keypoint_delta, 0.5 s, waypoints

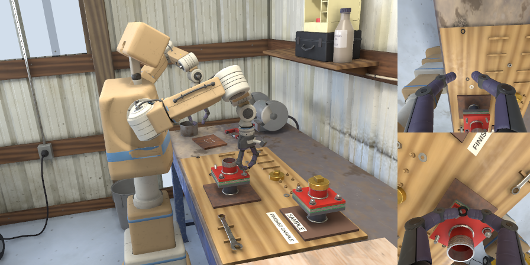R 155 582 1258, 0 100 -1, -71 0 -71, 13, tips 0 -16 130, 0 13 131. L -34 499 1663, 0 100 0, 98 0 21, 27, tips 0 22 146, 0 -21 147. Base. Camera 740, -2 32 95, 100 7 0

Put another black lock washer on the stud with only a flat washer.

R488486529488500495512500509t500505497i500492496 L499500499496499499505500501t500500499i500499500 B500500500
